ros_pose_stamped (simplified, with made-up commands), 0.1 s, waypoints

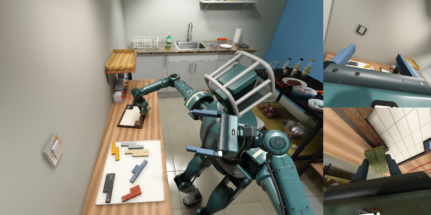R 283 -595 75, -26 -18 -95, 56 -83 0, 47. L 353 131 537, 75 -66 -7, -59 -71 39, 110. Base. Camera 589 404 880, -34 -72 -60, -91 42 1
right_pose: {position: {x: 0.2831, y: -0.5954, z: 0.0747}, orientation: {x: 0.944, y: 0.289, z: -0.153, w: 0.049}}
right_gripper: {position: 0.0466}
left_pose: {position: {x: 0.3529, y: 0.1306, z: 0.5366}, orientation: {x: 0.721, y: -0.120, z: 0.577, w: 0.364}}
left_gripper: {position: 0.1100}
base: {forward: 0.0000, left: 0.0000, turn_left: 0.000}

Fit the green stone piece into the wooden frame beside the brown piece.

right_pose: {position: {x: 0.2822, y: -0.6236, z: 0.0743}, orientation: {x: 0.905, y: 0.393, z: -0.146, w: 0.065}}
right_gripper: {position: 0.0382}
left_pose: {position: {x: 0.3530, y: 0.1307, z: 0.5361}, orientation: {x: 0.721, y: -0.120, z: 0.577, w: 0.364}}
base: {forward: 0.0003, left: 0.0003, turn_left: 0.000}
